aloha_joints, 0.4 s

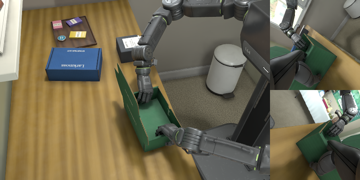R joints 71 46 -88 90 103 -45 -70, 541 -128 17, 29 3 -96, -10 100 0, 3, tips 13 33 102, 17 49 104, 4 49 103, -10 48 100, -23 50 92. L joints 72 45 -91 91 109 -40 -70, 534 101 27, 28 -12 -95, 8 99 -10, 18, tips 13 -27 103, 17 -58 105, 3 -58 104, -10 -63 102, -24 -56 92. Torso joints 706. Base. Camera 857 609 958, -24 -63 -74, -94 34 1
[1.256, 0.787, -1.585, 1.594, 1.895, -0.691, -1.221, 0.22, 0.013, -0.027, 0.103, 0.017, -0.058, 0.105, 0.003, -0.058, 0.104, -0.010, -0.063, 0.102, -0.024, -0.056, 0.092, 1.231, 0.798, -1.542, 1.564, 1.804, -0.779, -1.219, 0.04, 0.013, 0.033, 0.102, 0.017, 0.049, 0.104, 0.004, 0.049, 0.103, -0.010, 0.048, 0.100, -0.023, 0.050, 0.092, 0.706, 0.000, 0.000, 0.000]

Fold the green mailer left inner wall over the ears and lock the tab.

[1.223, 0.780, -1.574, 1.562, 1.910, -0.682, -1.275, 0.04, 0.014, -0.042, 0.098, 0.017, -0.042, 0.100, 0.003, -0.054, 0.103, -0.010, -0.059, 0.101, -0.024, -0.055, 0.092, 1.220, 0.788, -1.541, 1.546, 1.811, -0.776, -1.235, 0.00, 0.017, 0.060, 0.087, 0.017, 0.034, 0.097, 0.004, 0.044, 0.101, -0.010, 0.047, 0.100, -0.023, 0.050, 0.092, 0.705, 0.000, 0.000, 0.000]
